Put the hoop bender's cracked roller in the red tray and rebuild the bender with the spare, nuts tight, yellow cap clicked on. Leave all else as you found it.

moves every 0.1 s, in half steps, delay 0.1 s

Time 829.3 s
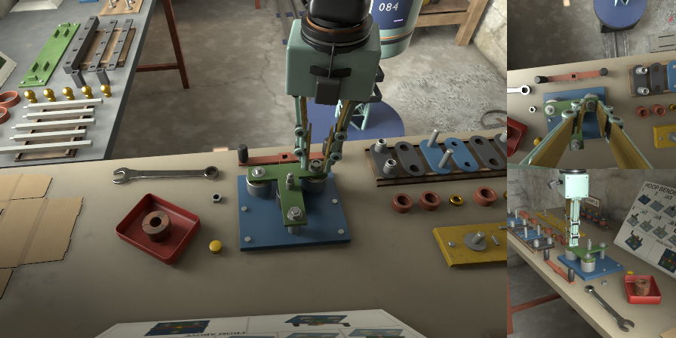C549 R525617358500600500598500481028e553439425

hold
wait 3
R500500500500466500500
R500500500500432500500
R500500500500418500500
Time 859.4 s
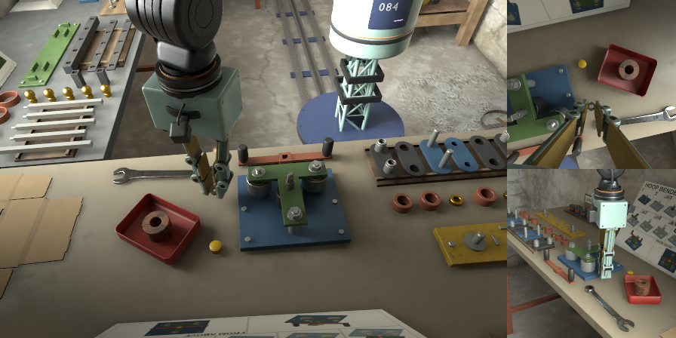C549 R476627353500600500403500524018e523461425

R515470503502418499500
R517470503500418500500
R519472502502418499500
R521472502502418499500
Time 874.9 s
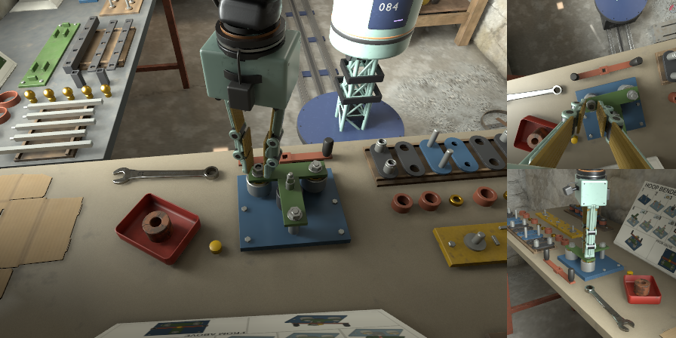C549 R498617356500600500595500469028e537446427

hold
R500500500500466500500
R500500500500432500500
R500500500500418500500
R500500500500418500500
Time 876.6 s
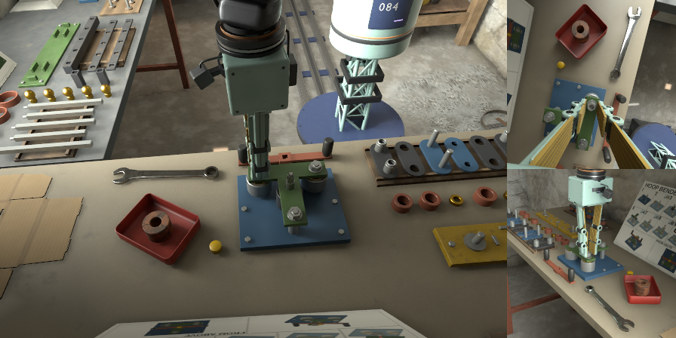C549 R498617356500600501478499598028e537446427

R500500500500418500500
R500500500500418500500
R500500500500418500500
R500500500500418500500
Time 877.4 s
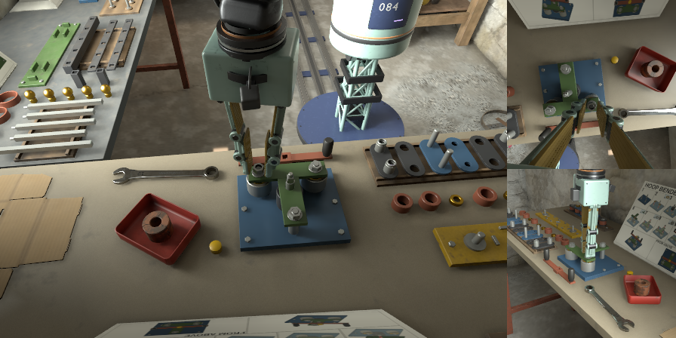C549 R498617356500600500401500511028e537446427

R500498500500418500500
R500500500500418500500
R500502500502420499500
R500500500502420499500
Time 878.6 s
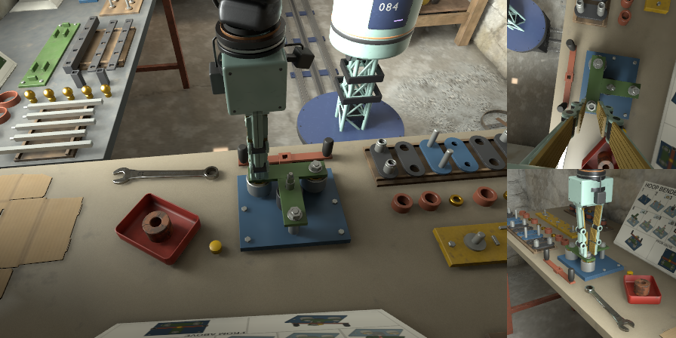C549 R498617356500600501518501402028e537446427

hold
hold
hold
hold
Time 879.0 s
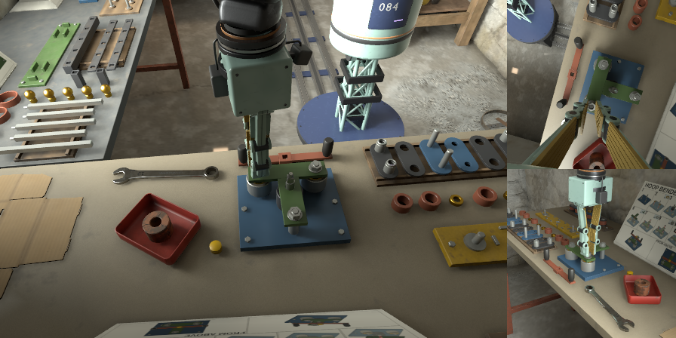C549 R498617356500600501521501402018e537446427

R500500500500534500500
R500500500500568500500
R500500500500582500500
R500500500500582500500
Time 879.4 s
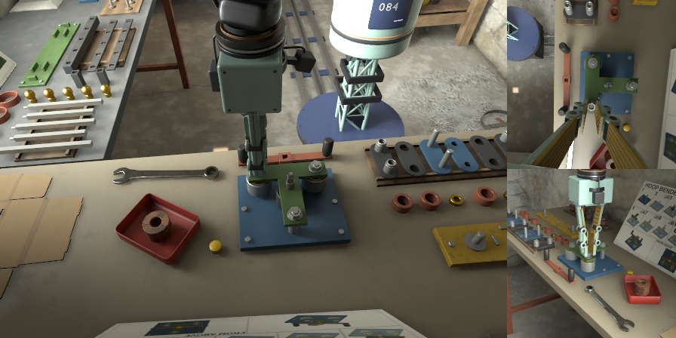C549 R498617356500600501489501401018e537446427

R500500500500582500500
R500500500500582500500
R500500500500582500500
R500500500500580500500
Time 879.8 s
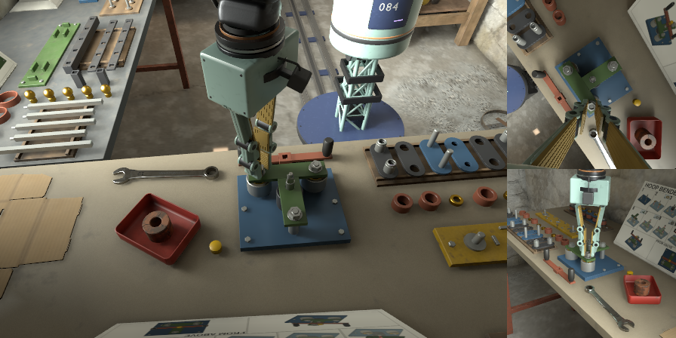C549 R498617356500600500433501426018e537446427

R500500500501582502500
R500500500501582502500
R500500500500582500500
R500500500500582500500
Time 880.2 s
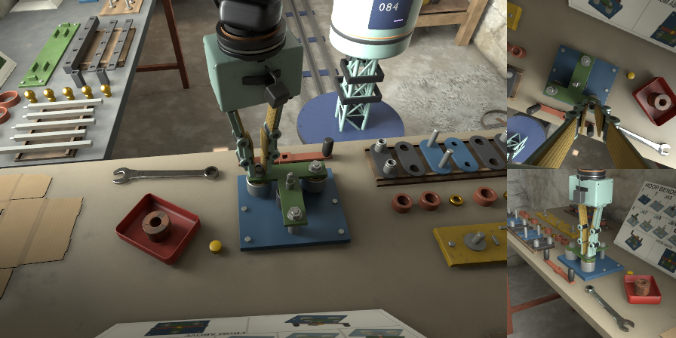C549 R498617356500600500401500486018e537446427

R500500500500582500500
R500500500500582500500
R500500500500582500500
R500500500500580500500
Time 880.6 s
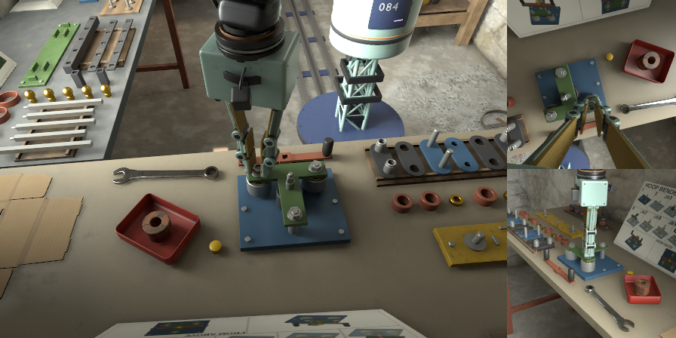C549 R498617356500600501411500546018e537447427

R500500500500580500500
R500500500501582502500
R500500500501582502500
R500500500500582500500
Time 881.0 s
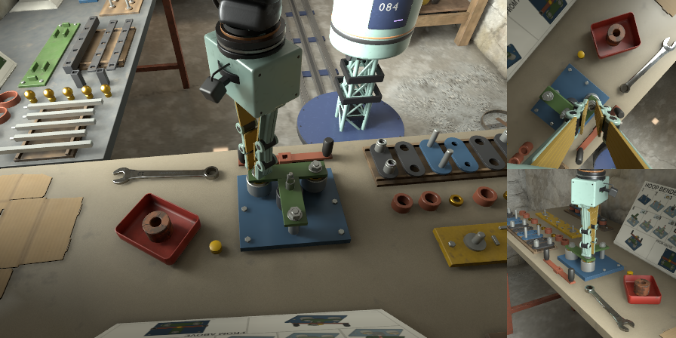C549 R498617356500600500447500585018e537446427

R500500500500582500500
R500500500500582500500
R500500500500582500500
R500500500500582500500
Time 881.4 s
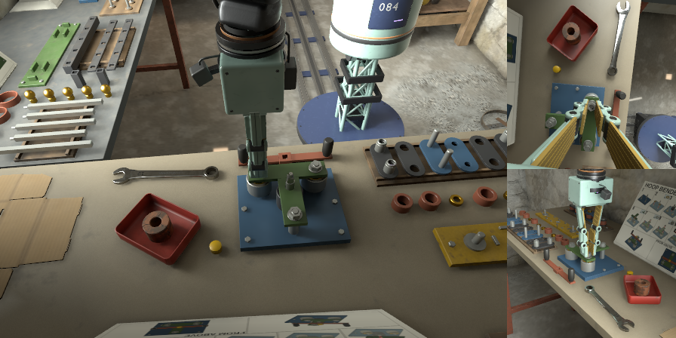C549 R498617356500600500506500600018e537447427

R500500500500582500500
R500500500500582500500
R500500500500582500500
R500500500500582500500
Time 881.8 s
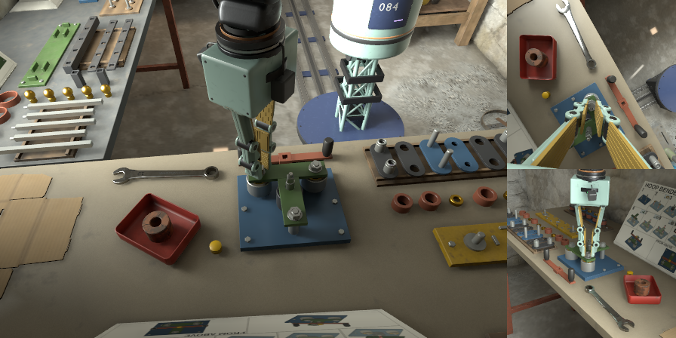C549 R498617356500600500563500578018e537447427

R500500500500582500500
R500500500500580500500
R500500500500580500500
R500500500501582502500
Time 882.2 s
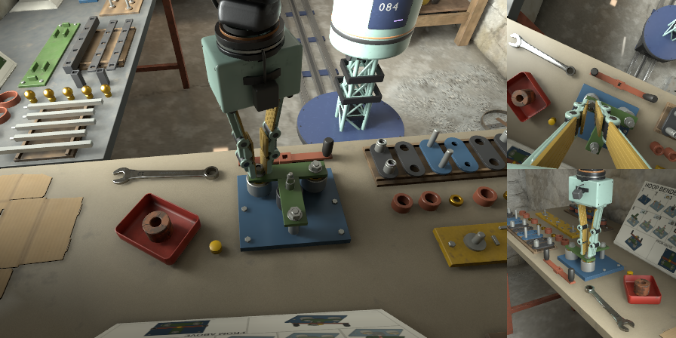C549 R498617356500600500598500520018e537447427

R500500500501582502500
R500500500500572500510
R500500500500544500500
R500500500500516500500
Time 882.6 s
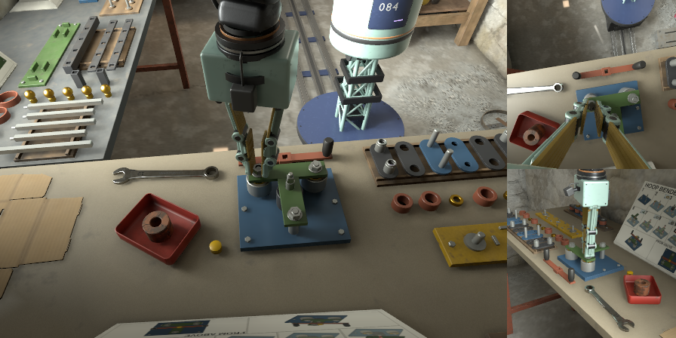C549 R498617356500600500596500473019e537447427

hold
hold
hold
hold
R500498500500466500500
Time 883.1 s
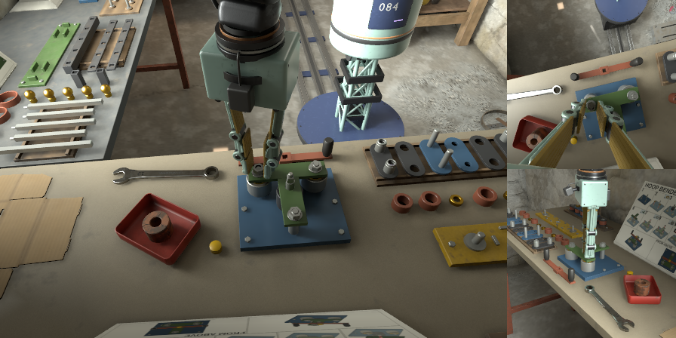C549 R498617356500600500595500470028e537447427

R500498500500432500500
R500500500500418500500
R500502500500418500500
R500500500500418500500
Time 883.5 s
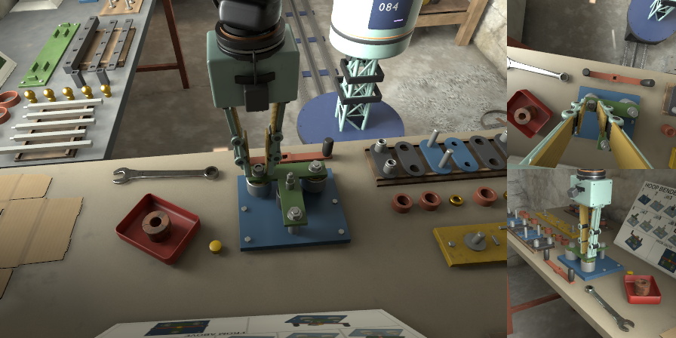C549 R498617356500600500597500525028e537447427

R500500500500418500500
R500500500500418500500
R500500500500418500500
R500500500500418500500
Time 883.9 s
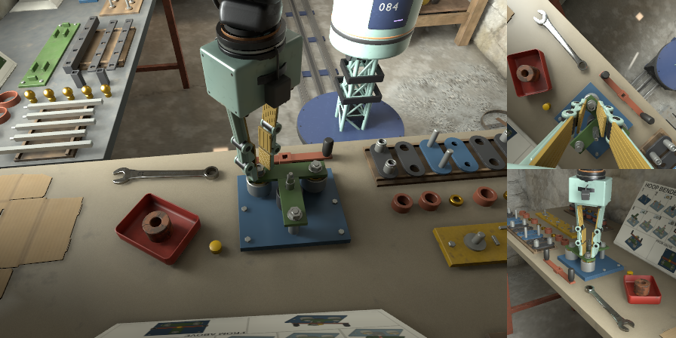C549 R498617356500600500570500571028e537446427

R500500500500418500500
R500500500500418500500
R500500500500420500500
R500500500500420500500
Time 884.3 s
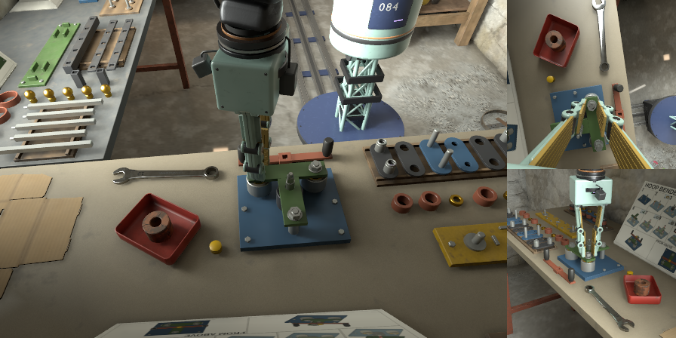C549 R498617356500600500516500599028e537446427

R500500500502418499500
R500500500502418499500
R500500500499418498500
R500500500499418498500
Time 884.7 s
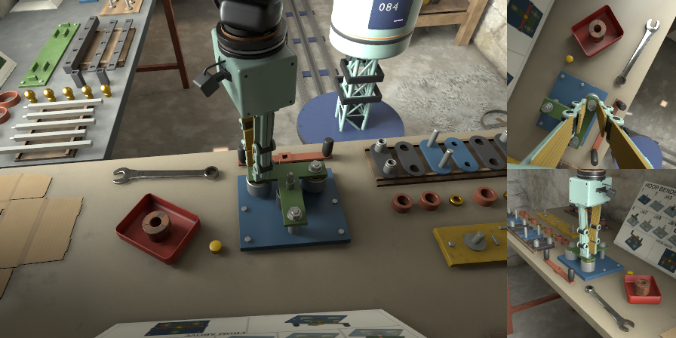C549 R498617356500600500450500586028e537447427

R500498500500418500500
R500500500500418500500
R500500500500418500500
R500500500500418500500
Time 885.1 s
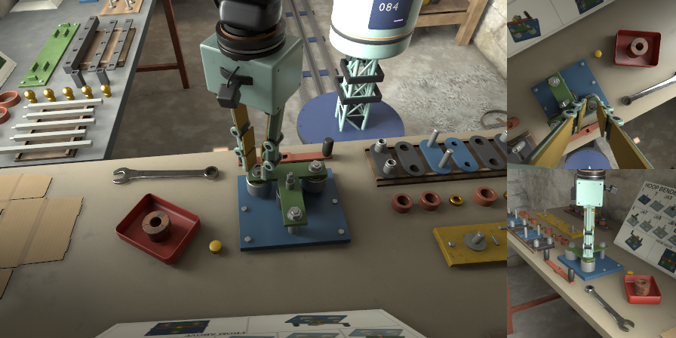C549 R498617356500600500412500548028e537446427

R500500500500420500500
R500500500500418500500
R500500500500418500500
R500500500500418500500
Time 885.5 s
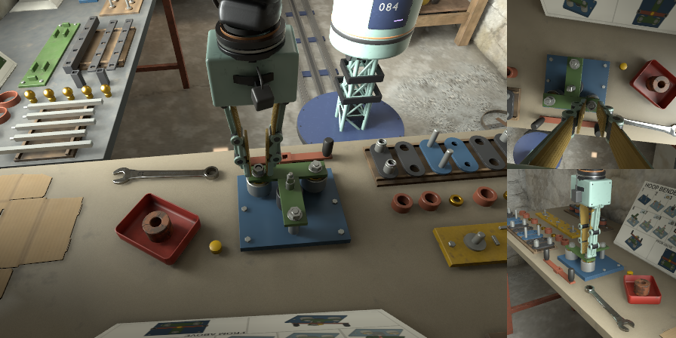C549 R498617356500600500402500480028e537446427

R500500500500420500500
R500500500500420500500
R500500500500418500500
R500500500500418500500
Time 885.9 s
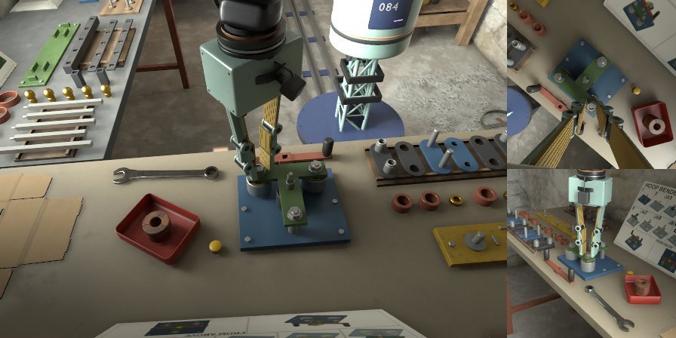C549 R498617356500600500426500433028e537446427

R500500500500418500500
R500500500500418500500
R500500500500418500500
R500500500500418500500
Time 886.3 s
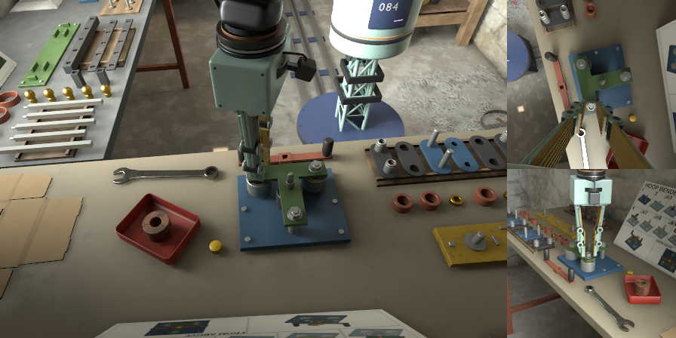C549 R498617356500600500478500402028e537446427

R500500500500428500472
R500500500500456500500
R500500500500484500500
hold
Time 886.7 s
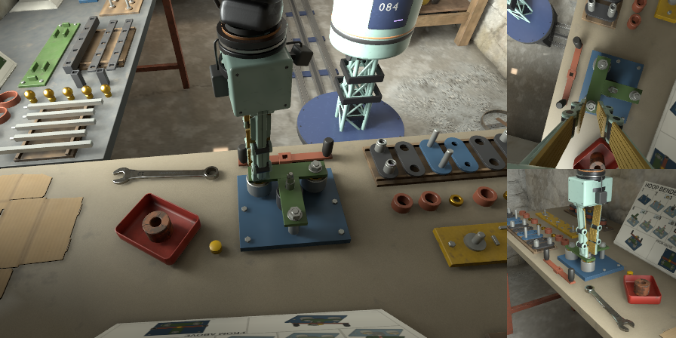C549 R498617356500600500521500402025e537446427

R500500500
hold
R500500500499500498500
hold
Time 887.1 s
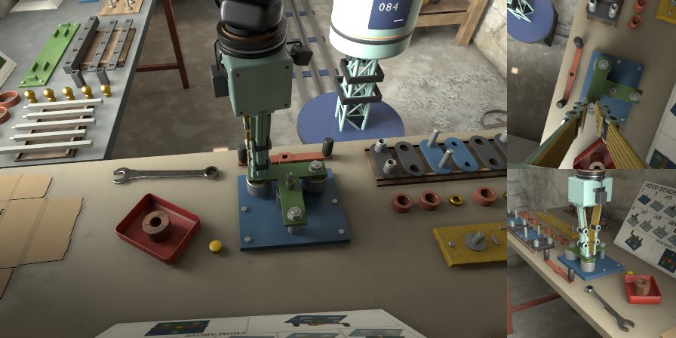C549 R498617356500600500521500402018e537446427

hold
R500500500500534500500
R500500500500568500500
R500500500500582500500
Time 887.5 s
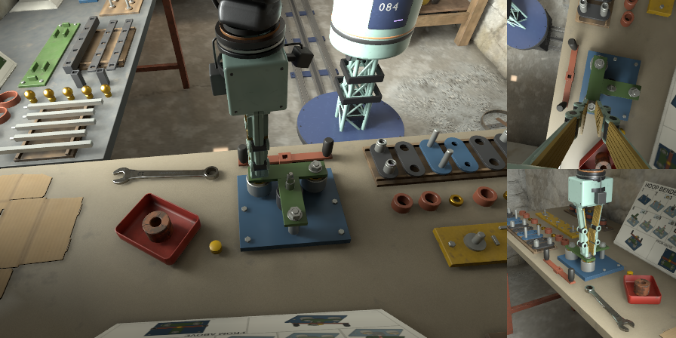C549 R498617356500600500504500400018e537446427

R500500500500582500500
R500500500500582500500
R500500500501582502500
R500500500500582500500
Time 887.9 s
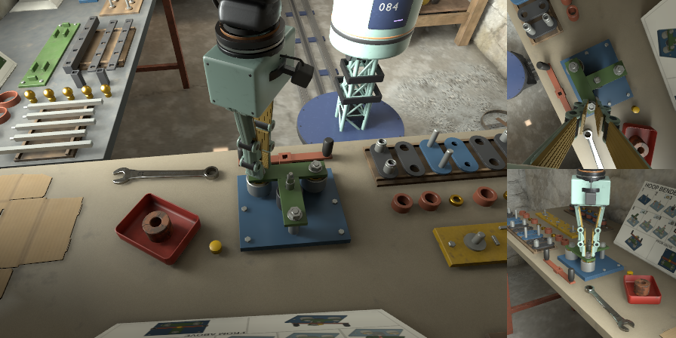C549 R498617356500600500439500421018e537446427

R500500500500582500500
R500500500500582500500
R500500500500582500500
R500500500500582500500
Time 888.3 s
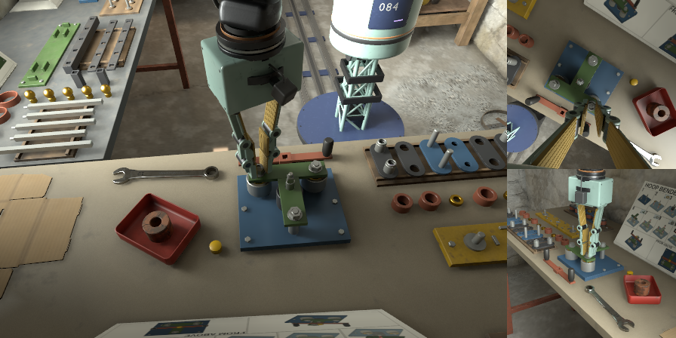C549 R498617356500600500407500463018e537446427

R500500500500582500500
R500500500500582500500
R500500500500582500500
R500500500500582500500
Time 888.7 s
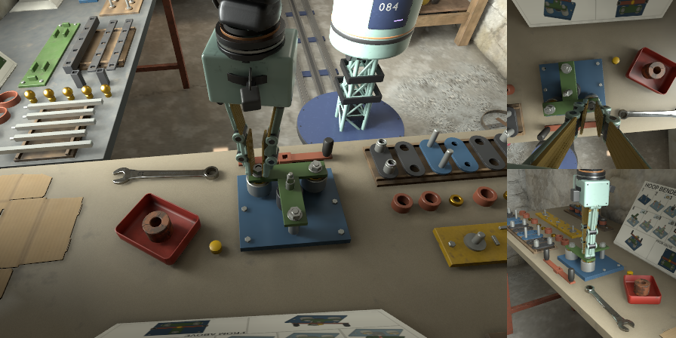C549 R498617356500600500403500524018e537446427

R500500500500580500500
R500500500500582500500
R500500500500582500500
R500500500500582500500
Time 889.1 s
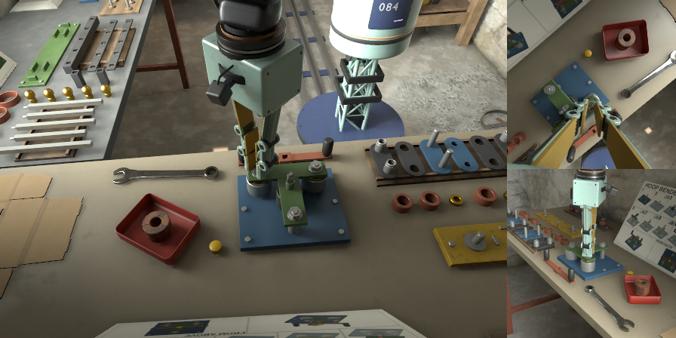C549 R498617356500600500435500576018e537446427

R500500500500580500500
R500500500500580500500
R500500500500582500500
R500500500500582500500
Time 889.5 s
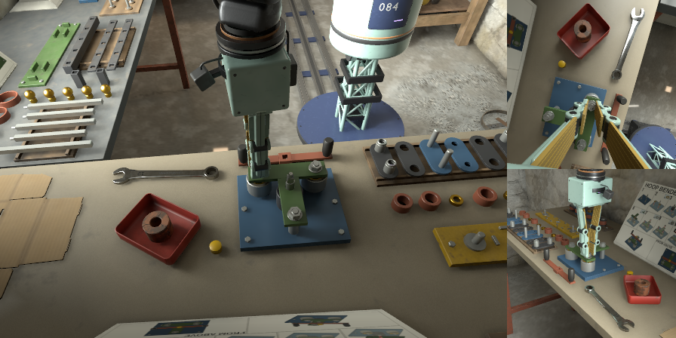C549 R498617356500600500490500600018e537446427

R500500500500582500500
R500500500500582500500
R500500500500582500500
R500500500500582500500
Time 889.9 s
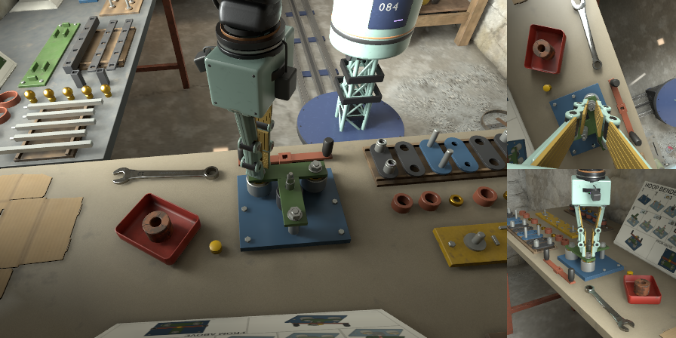C549 R498617356500600500550500587018e537447427

R500500500500582500500
R500500500500582500500
R500500500500582500500
R500500500500582500500
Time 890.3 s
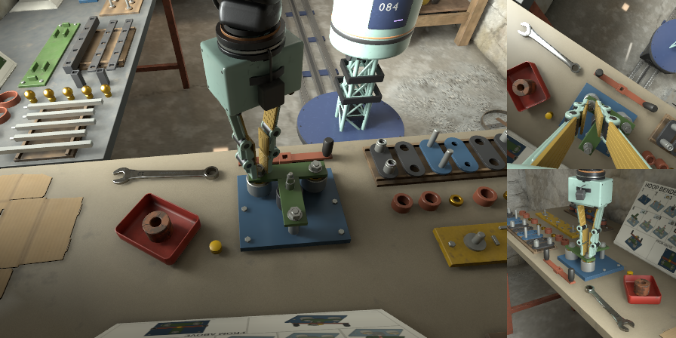C549 R498617356500600500591500542018e537447427

R500500500500582500500
R500500500500582500500
R500500500500570500510
R500500500500544500500
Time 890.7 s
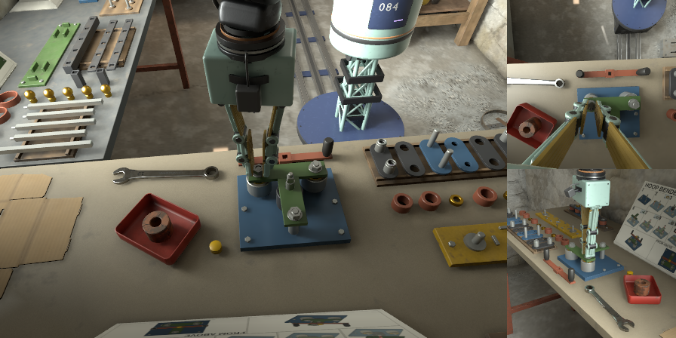C549 R498617356500600500598500482018e537447427

R500500500500516500500
hold
hold
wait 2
R500500500500466500500
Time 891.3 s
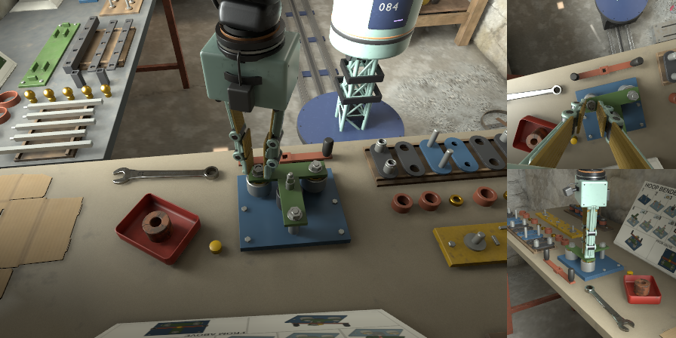C549 R498617356500600500595500470028e537447427

R500500500500432500500
R500500500500418500500
R500500500500418500500
R500500500500418500500
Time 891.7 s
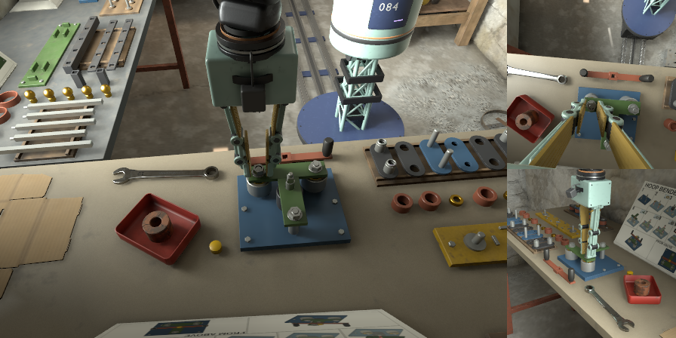C549 R498617356500600500600500509028e537447427

R500500500500418500500
R500500500500418500500
R500500500500418500500
R500500500500418500500
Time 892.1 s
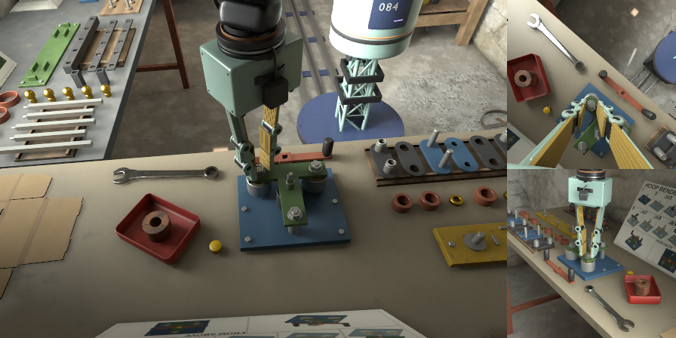C549 R498617356500600500576500565028e537447427

R500500500500418500500
R500500500500418500500
R500500500500418500500
R500500500500420500500
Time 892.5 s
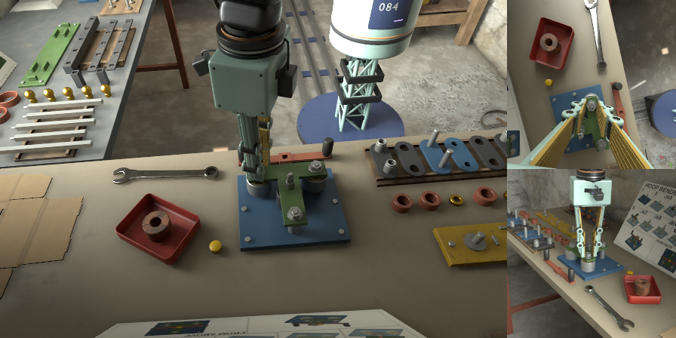C549 R498617356500600500516500599028e537446427

R500500500500420500500
R500500500500418500500
R500500500500418500500
R500498500502418499500
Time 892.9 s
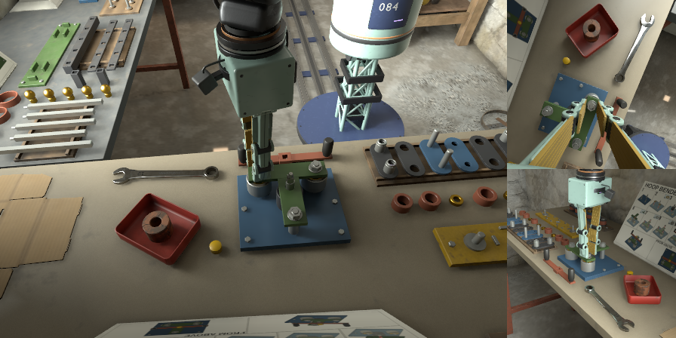C549 R498617356500600500463500593028e537446427

R500498500502418499500
R500500500500418500500
R500502500500420500500
R500500500500418500500
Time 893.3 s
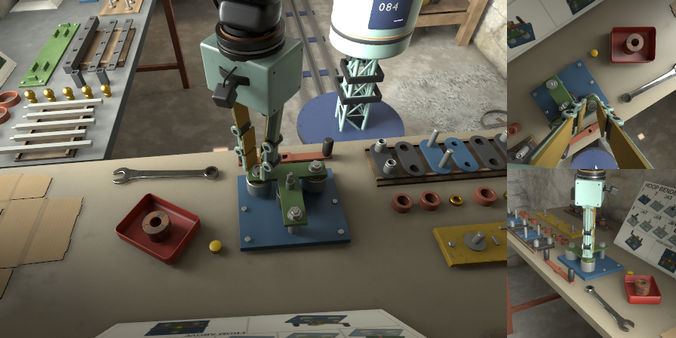C549 R498617356500600500412500548028e537447427

R500500500500418500500
R500500500500418500500
R500500500500418500500
R500500500500418500500
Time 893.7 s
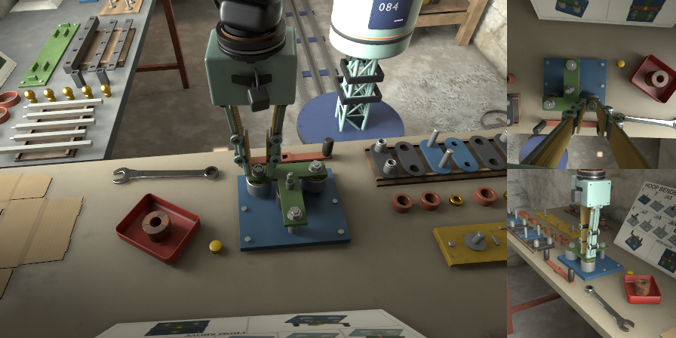C549 R498617356500600500401500488028e537447427

R500500500500420500500
R500500500500418500500
R500500500499418498500
R500500500499418498500
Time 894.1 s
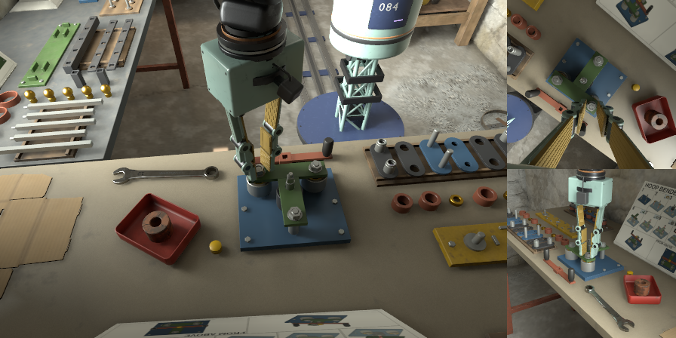C549 R498617356500600500421500439028e537447427

R500500500500418500500
R500500500500418500500
R500500500500420500500
R500500500500420500500
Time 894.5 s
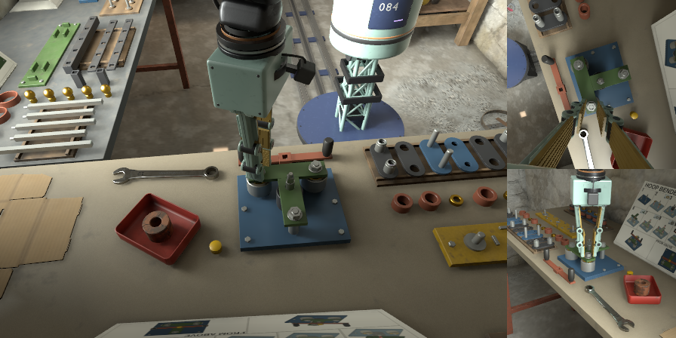C549 R498617356500600500471500404028e537447427

R500500500500428500472
R500500500500456500500
R500500500500484500500
hold
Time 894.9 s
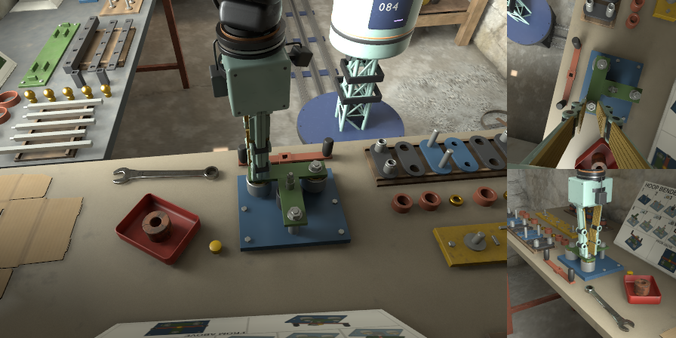C549 R498617356500600500520500402022e537447427

R500500500500500500500
hold
hold
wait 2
R500500500500534500500
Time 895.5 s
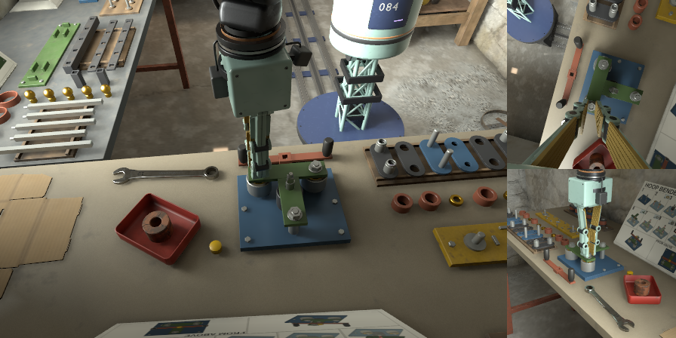C549 R498617356500600500521500402018e537447427

R500500500500568500500
R500500500500582500500
R500500500500582500500
R500500500500582500500
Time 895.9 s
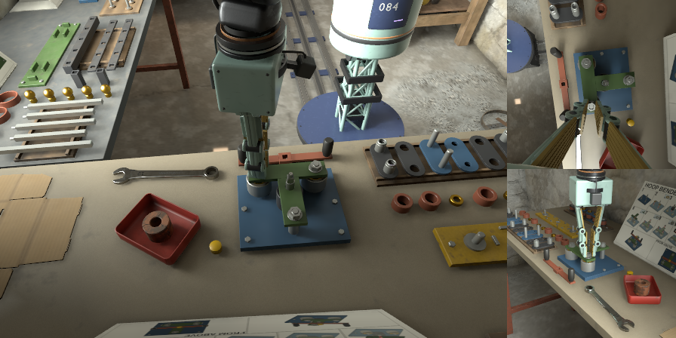C549 R498617356500600500466500406018e537447427

R500500500500582500500
R500500500500582500500
R500500500500582500500
R500500500500582500500
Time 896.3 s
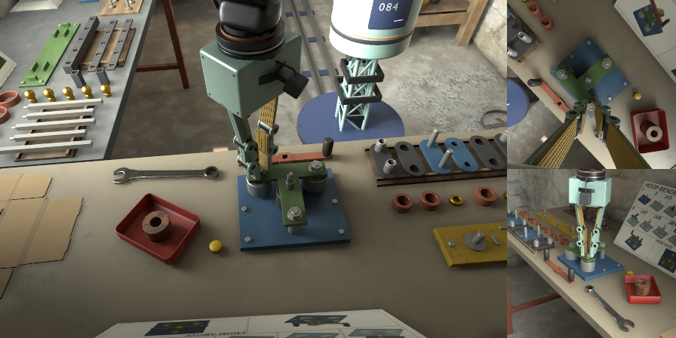C549 R498617356500600500423500437018e537447427

R500500500500582500500
R500500500500582500500
R500500500500582500500
R500500500500582500500
